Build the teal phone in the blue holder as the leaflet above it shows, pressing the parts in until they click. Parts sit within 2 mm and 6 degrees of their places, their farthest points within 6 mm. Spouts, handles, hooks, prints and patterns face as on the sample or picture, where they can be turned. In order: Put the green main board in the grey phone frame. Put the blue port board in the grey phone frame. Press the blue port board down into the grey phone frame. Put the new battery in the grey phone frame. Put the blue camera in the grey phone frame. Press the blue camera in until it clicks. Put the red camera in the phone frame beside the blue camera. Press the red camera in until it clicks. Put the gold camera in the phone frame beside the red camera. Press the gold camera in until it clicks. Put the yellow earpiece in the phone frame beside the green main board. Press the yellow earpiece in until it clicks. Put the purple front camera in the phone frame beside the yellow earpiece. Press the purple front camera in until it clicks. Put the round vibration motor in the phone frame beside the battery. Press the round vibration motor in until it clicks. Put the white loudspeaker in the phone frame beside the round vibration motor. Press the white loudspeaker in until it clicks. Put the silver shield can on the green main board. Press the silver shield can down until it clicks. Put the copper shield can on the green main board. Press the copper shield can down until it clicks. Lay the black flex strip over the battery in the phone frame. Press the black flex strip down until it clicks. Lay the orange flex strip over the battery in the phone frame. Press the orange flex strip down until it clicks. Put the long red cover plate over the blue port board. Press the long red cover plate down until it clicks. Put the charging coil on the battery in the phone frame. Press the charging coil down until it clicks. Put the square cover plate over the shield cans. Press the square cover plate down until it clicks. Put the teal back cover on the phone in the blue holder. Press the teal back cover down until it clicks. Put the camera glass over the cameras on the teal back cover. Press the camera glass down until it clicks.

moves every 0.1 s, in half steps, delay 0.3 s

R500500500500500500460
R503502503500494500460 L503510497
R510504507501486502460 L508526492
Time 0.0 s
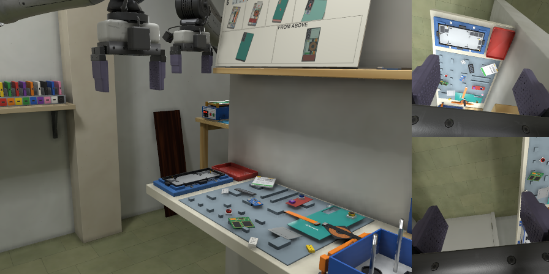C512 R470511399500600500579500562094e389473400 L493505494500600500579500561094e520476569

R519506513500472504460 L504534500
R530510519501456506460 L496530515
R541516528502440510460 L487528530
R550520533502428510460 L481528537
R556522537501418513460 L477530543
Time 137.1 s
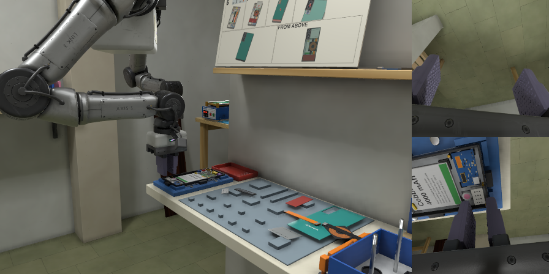C512 R478571465494599508420500440018e409517422 L468570588500600500488500599094e420511653

R499514502
R500518500
R500520500
R502524501500500500500
R505530504
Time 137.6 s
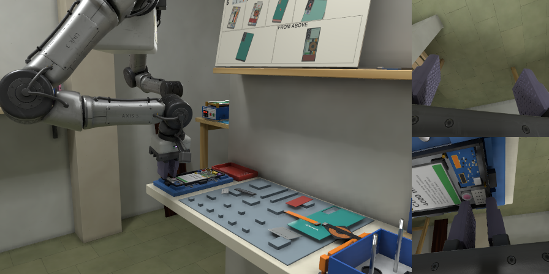C512 R477573466485597519420500440016e411517421 L468570588500600500489500599094e420511653

R511532510
hold
R507500508501500498505 L506498507
hold
hold
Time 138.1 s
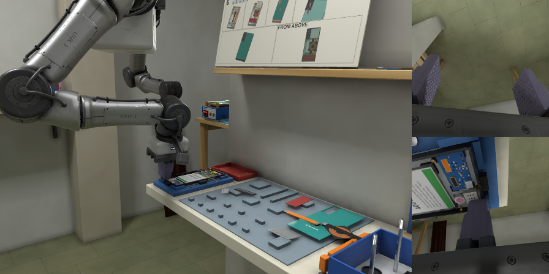C512 R476574465485597518420498440000e411517421 L468571587500600500489500599094e420511652

hold
R498500499502500501500
R501496498500502500500
R511486494496508498500
R529480485494518495527
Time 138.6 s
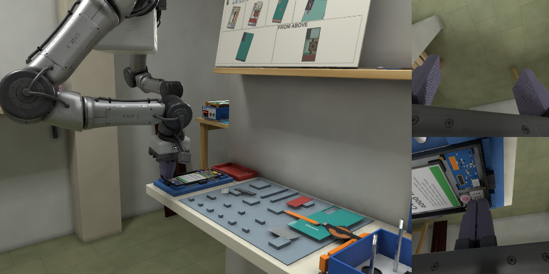C512 R477574466485597518420499440000e412517420 L468570588500600500488500599094e420511653

R557486472489532490500e509520524
R578496461485546484500e513532537
R586500459484552482500e521536541
R587500455485554480500e527538541
R588500453488554479500e530538545
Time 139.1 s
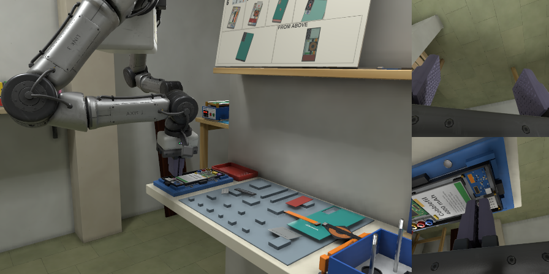C512 R488570460496599513408501461012e414521425 L468570588500600500488500599094e420511652

R582502457491550478500
R569502466493542481500
R552504474496532485500
R535510481499522488500
R519514489499514493500
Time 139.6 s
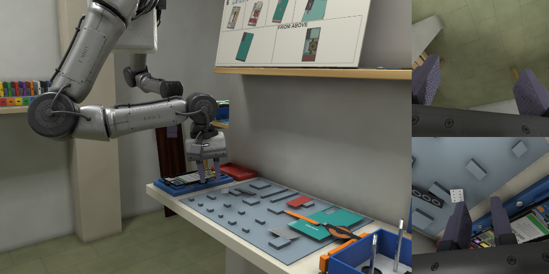C512 R511571448517598500402517507027e422531436 L468570588500600500489500599094e420511652

R509508495
hold
R500500500
hold
hold
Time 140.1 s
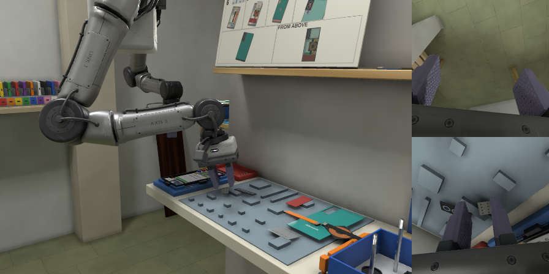C512 R516573446523597497404523518027e424533439 L468570588500600500488500599094e420511652

R497510501499500497500
R497522501
R497524501
R502520501e499504511
hold
R502504501
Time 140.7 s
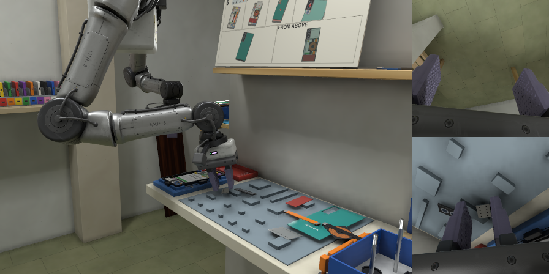C512 R515576446524597496405524518027e423533440 L468570588500600500488500599094e420511652

hold
R501502498500500500497
hold
hold
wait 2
R500500500498500499497
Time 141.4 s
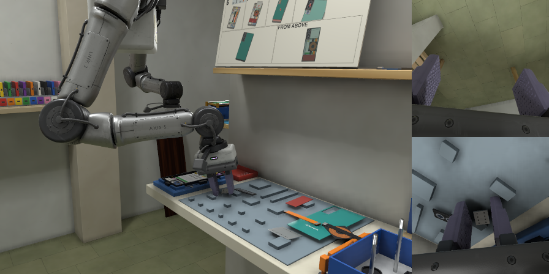C512 R516578446524597496405524518027e423533441 L468570588500600500488500599094e420511652

hold
R500500500501500498497
hold
R498500499500500500497
hold
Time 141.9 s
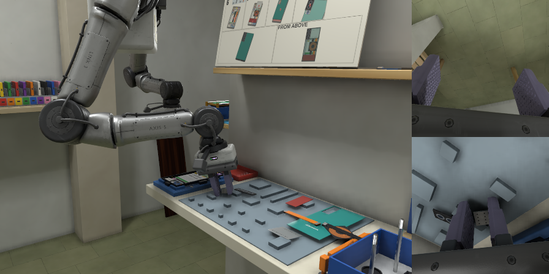C512 R516578446524597496405525518018e423533441 L468570588500600500488500599094e420511652

R500500500500500500497
R500500500500500500497
R500500500500500500497
hold
R502500501500500500497
hold
R500488500
R499466502500498500500
R492458521492482503500
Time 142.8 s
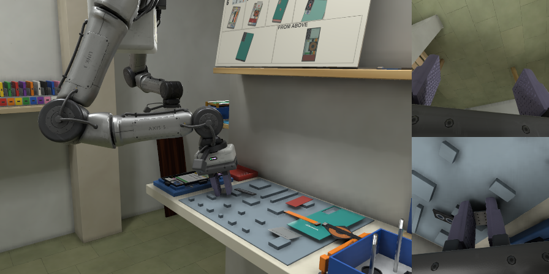C512 R516578446524597496405525518018e423533441 L468570588500600500488500599094e420511652

R487468551481458509500
R480482575474440512500e524502476
R479492583473434516500e534506480
R479500578474438517500e543508485
R482502571479444517500e544510492
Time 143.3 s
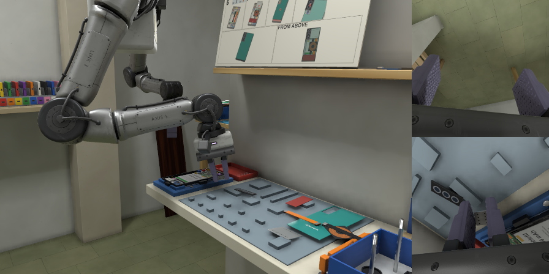C512 R513570456521597490403520487018e426533436 L468570588500600500489500599094e420511652

R485508555485454513500e536510499
R489514537489470508500
R493514519493484506500
hold
hold
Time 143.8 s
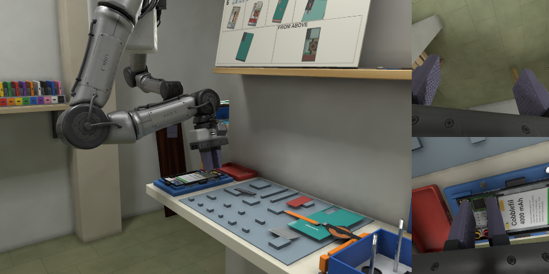C512 R508571473516597480418502442018e435535434 L468570588500600500489500599094e420511652

R500500500502500501500
hold
hold
R500504500
R500508500
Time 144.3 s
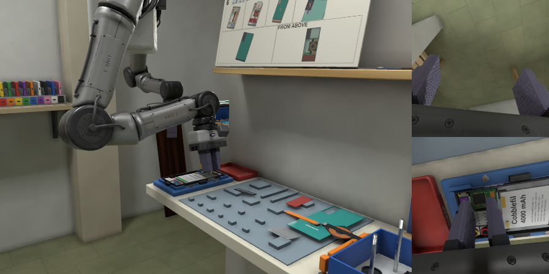C512 R508572473515597480420500440018e436535434 L468570588500600500488500599094e420511652

R499508502
R499506502
R500504500
R500502500501500498504
hold
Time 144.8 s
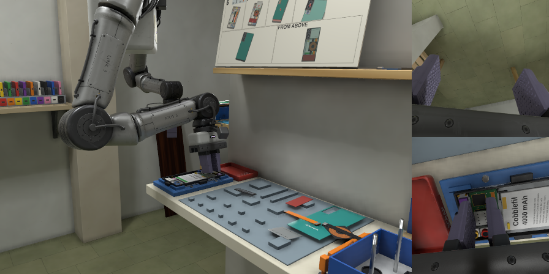C512 R508573474515597480420500440018e436535434 L468570588500600500488500599094e420511652

R500496500
R500488500
R501480498
R501486498
R500494500
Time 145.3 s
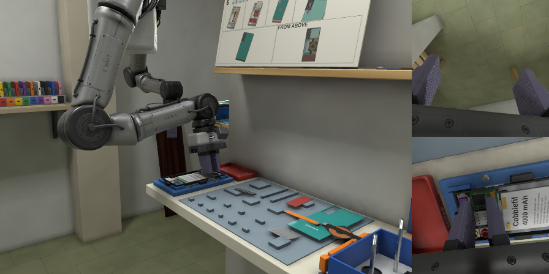C512 R508572474516597481420501440018e435535434 L468570588500600500488500599094e420511652

hold
hold
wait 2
R498506504509500509479
R495510506520500518500
R495510506526500521500
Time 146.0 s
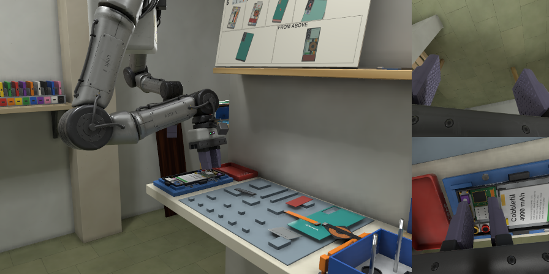C512 R508570474516597481420501440022e436535434 L468570588500600500488500599094e420511652

R495510506526498519500
R496512503516498512500
R498516499505500504500
R500518500
R499520502e494500508
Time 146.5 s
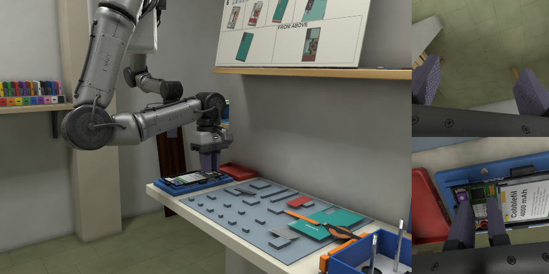C512 R507573475501600499420500439009e437535434 L468570588500600500488500599094e420511653

R499524502e494502508
R497530501e496502505
R497532501
hold
hold
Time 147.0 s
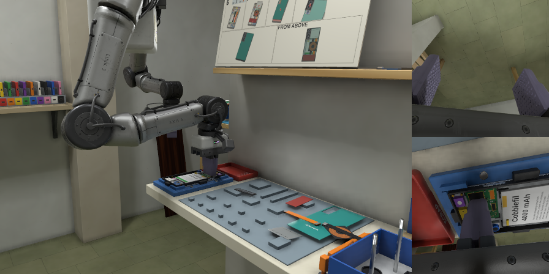C512 R507575475500600500420500439000e436535434 L468570587500600500489500599094e420511652

R497514501
R499494502499500502500
R496474509512502508500
R491458515524502514527
R491468514526502515500e499502515
R494484513520502514500
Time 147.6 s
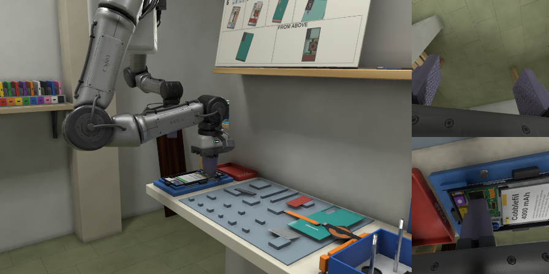C512 R506573476497600504420500440000e437536434 L468570588500600500488500599094e420511653

R496496509512502508500
hold
R501500498
hold
hold
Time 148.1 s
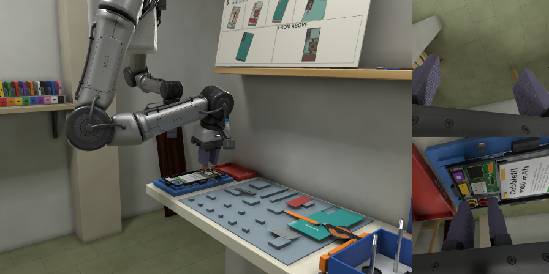C512 R505568478488597520419502441027e437536437 L468570588500600500488500599094e420511653

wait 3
R497514501496502498500
R496526500495504497500
R497526501
R499522502
R500514500
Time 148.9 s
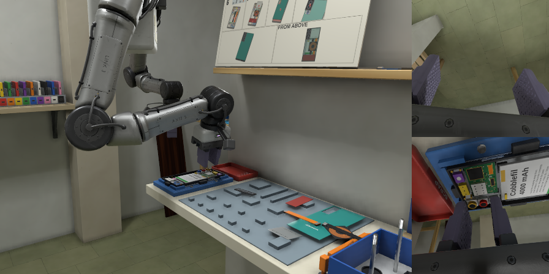C512 R505570478489598518418501442027e436536437 L469570588500600500488500599094e420511652

hold
hold
R500500500500500500497
hold
hold
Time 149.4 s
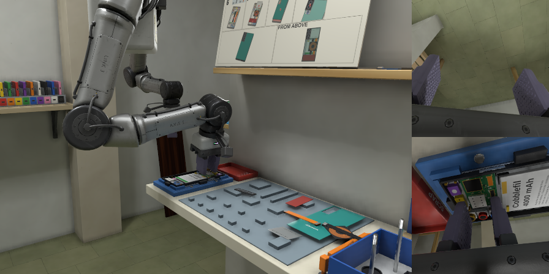C512 R504574479490598517418501443027e435536437 L468570588500600500488500599094e420511652

hold
R500500500500500500497
R500500500500500500497
hold
R500500500500500500497
hold
R500500500500500500497
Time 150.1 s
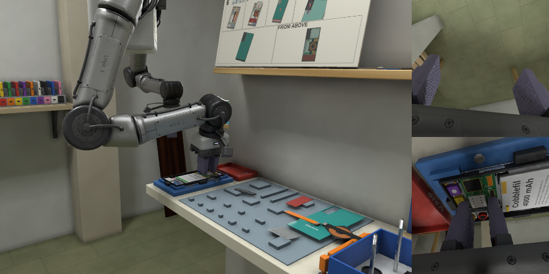C512 R504574479490598517418501443021e435536437 L468570588500600500488500599094e420511652

hold
hold
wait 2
R500486500503498504497
R503474499507496508500
R504486497511496510497
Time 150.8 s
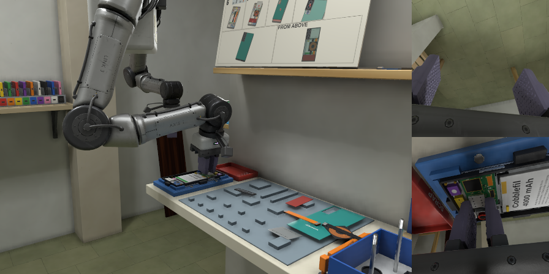C512 R504574479490598517418501443015e435536437 L468570588500600500488500599094e420511652

R504504497510496511500e517500488
R501508498507498508497
R500502500
R499500502
hold
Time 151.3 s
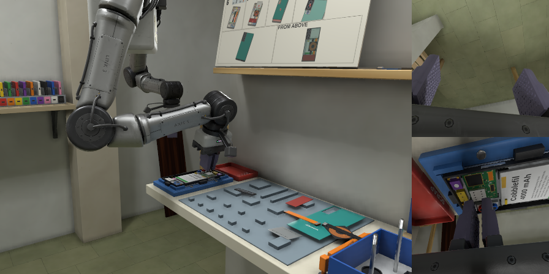C512 R505571478482595524420500440004e439536435 L468570588500600500488500599094e420511652

R501498498
R495488491495512502500e501494485
R491476482489526506500e500488471
R488472474484536506500e500482462
R487474472484540506500e497480459
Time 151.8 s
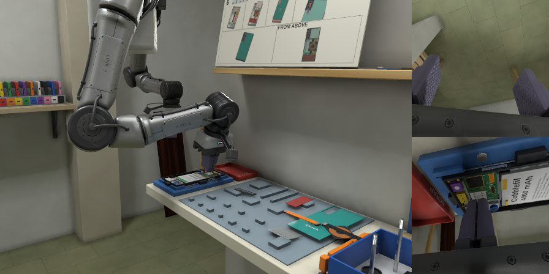C512 R505571478481595525419499441000e439536433 L468570588500600500488500599094e420511652

R489482477487534505500e501482461
R492488485491522505500e506484468
R494494493495512502500e504490482
hold
hold
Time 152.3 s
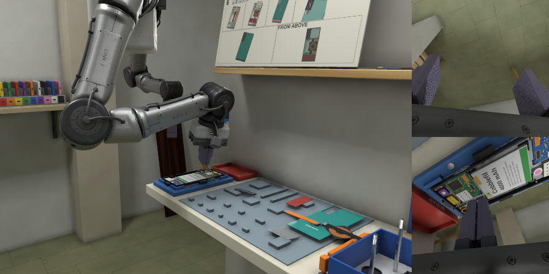C512 R502565472483597517405489470000e439531423 L468570588500600500489500599094e420511653

hold
hold
L500496500
R500502500e499486502 L500488500e500486500
Re496476503 L500478500e500476500
Re496470503 L500472500e498470499
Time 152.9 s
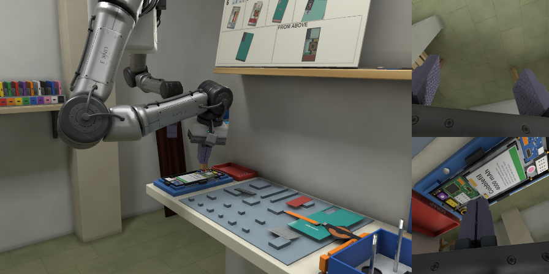C512 R501564471483597517404488473000e439530423 L468570588500600500489500599094e420511653

Re496468505 L500468500e498468499
R500500500500500500500e496464505 L500464500e500462500
Re497464505 L500464500e500462500
Re497466505 L500466500e500464500
R500500500e497470505 L500470500e500468500
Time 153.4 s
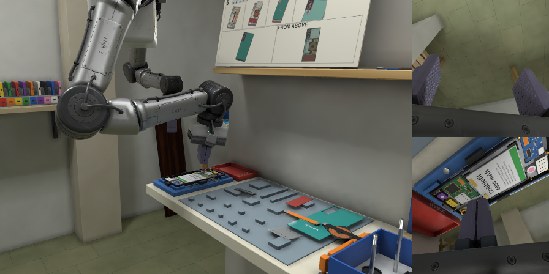C512 R501564471483597517404488473000e438522423 L468563588500600500488500599094e420503653

Re497476505 L500476500e500474500
R500498500e500484504 L500482500e500482500
Re501492503 L500490500e500490500
hold
hold
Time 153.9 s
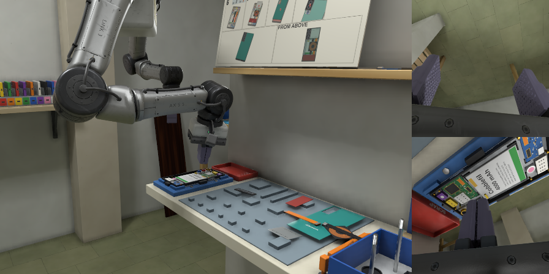C512 R501564471483597517404488473000e437515425 L468555588500600500488500599094e420495652

R501498498500502500500
R497494492497510501500
R493488488492520503500
R487482481488532503500
R486478474483542503500
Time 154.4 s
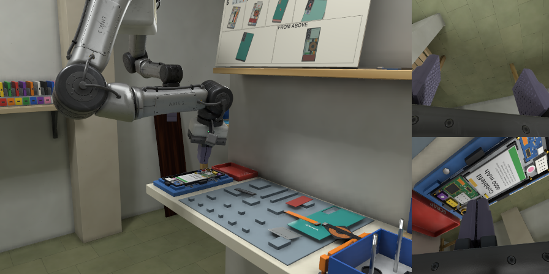C512 R501564471483597516404487476000e437514425 L469554588500600500488500599094e420494652

R481470465479554503500e460500523
R478464459476564504500e452500533
R475464455475570502500e453498535
R477464456474570499500e454498536
R478464457475566497500e460498539
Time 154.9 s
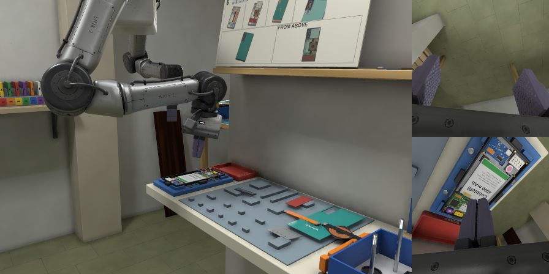C512 R497556462485599507404484523000e427514430 L468554588500600500488500599094e420494652

R479466459478562496500
R482474467484550497500
R489482477488534497500
R494492489493516497500
R499498497498504499500
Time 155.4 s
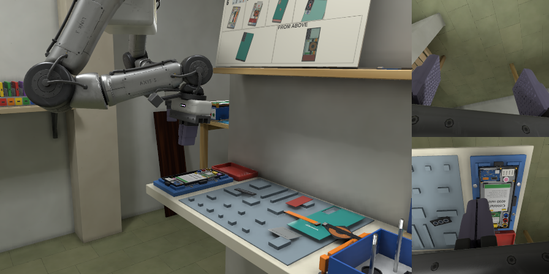C512 R491547451488599494434497575000e416513440 L468554588500600500488500599094e420494652

hold
hold
R506516507499498497527
R510534516501498494500
R514552526502498490500
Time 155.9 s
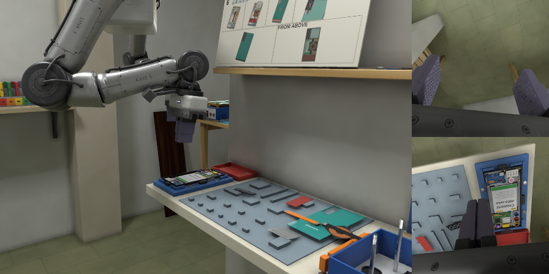C512 R490546450489599492440500580000e415513441 L468554588500600500488500599094e420494652

R519564531502496486500
R520568534502496486500
R520566532502496486500
R517550526501498487500e498506523
R510532516502498492500e498504519
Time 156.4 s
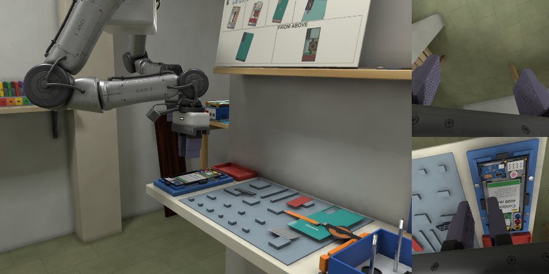C512 R494561456498600493438504578027e414514445 L468554588500600500488500599094e420494652

R505516509
hold
hold
hold
hold
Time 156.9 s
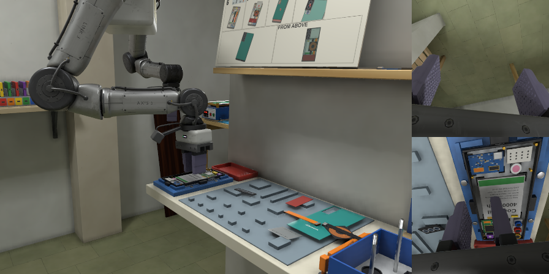C512 R497569461505600494437507578027e415515449 L468554588500600500488500599094e420494652

hold
hold
R499500497
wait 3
R513500486501510498497
R531500468501520498500
R551500449503528499500
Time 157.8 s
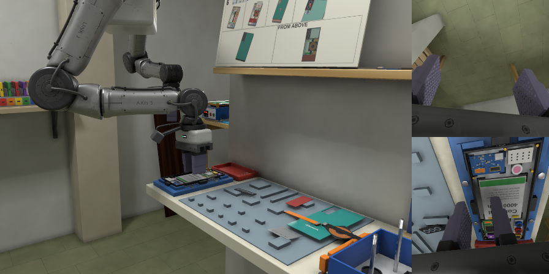C512 R497569460505600494437507578027e414515449 L468554588500600500488500599094e420494652

R564500435504536497497
R570502427504540497500
R570502427503542499500
R572500426503544499500
R572500426504542497500
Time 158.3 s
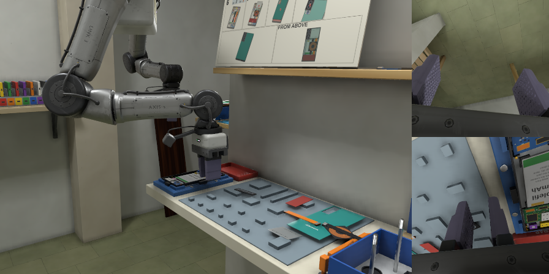C512 R510569446505600496462506592023e426520449 L468554588500600500488500599094e420494653

R571502425502542496500
R570500427501542498500
R570500427503542499500
R571500425503542499500
R571500425503542499500
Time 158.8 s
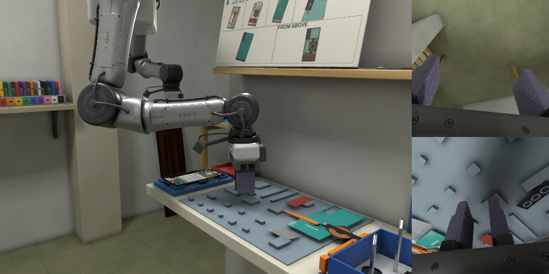C512 R530570425505600497502503600023e448525447 L468554588500600500489500599094e420494653

R571500425503542499500
R572502428501542498500
R570500427501542498500
R570500427503542499500
R570500427503540499500
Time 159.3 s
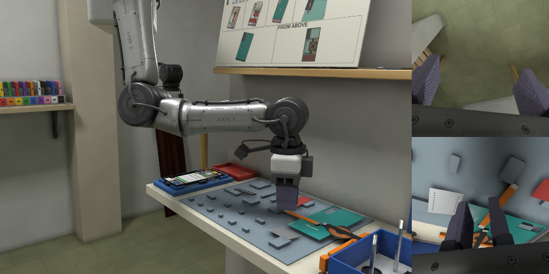C512 R550570405505600498542500591023e474522441 L468554588500600500489500599094e420494653

R562500434501536498500
R552502445501532498500
R536508462501522498500
R523512475500514500500
R510510487
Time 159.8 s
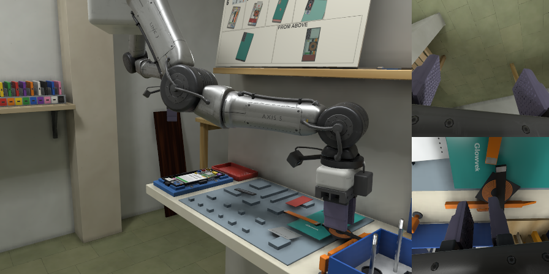C512 R567571386505600499571497570023e498510432 L468554588500600500489500599094e420494653

hold
hold
hold
R499500502
R500502500
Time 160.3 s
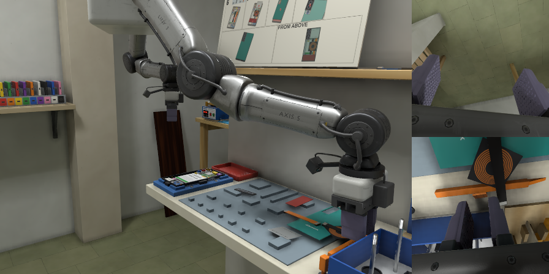C512 R570572383505600499576497565023e504506429 L468554588500600500489500599094e420494652

R504512497
R505522494500498500500
R505522494
R504516497
R501510498
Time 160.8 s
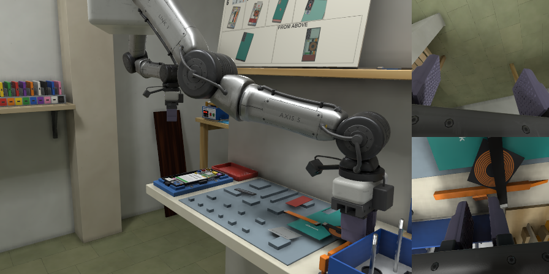C512 R571575382505600499575497566023e506504429 L468554588500600500488500599094e420494652

hold
R500502500
R500502500500500500497
hold
hold
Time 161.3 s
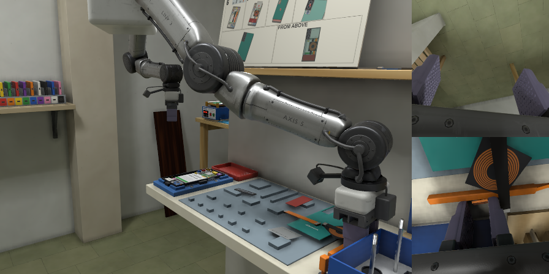C512 R571577382505600499575497566023e508502428 L468554588500600500488500599094e420494652

hold
R499502502502500501497
hold
R499500502500500500497
hold
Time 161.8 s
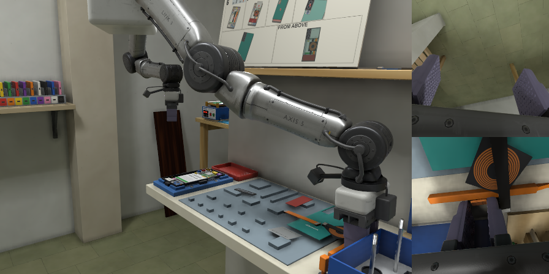C512 R571577382505600499575497566018e508501427 L468554588500600500488500599094e420494652

hold
R501502498500500500497
hold
hold
hold
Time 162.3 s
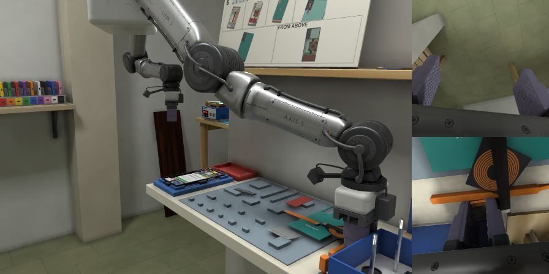C512 R571577382505600499575497566018e508501427 L468554588500600500488500599094e420494652

hold
hold
R497462505
R493422510499500497500
R475432535494500495500
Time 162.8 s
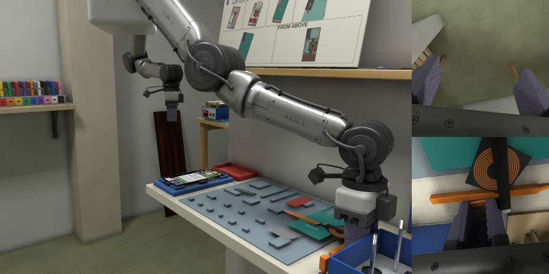C512 R571577382504600499575497566017e508501427 L469554588500600500488500599094e420494652

R458466562490502493500e422572567
R443490584488504492500
R439498588486504491500
R440500586485502491500
R442500586485502489500
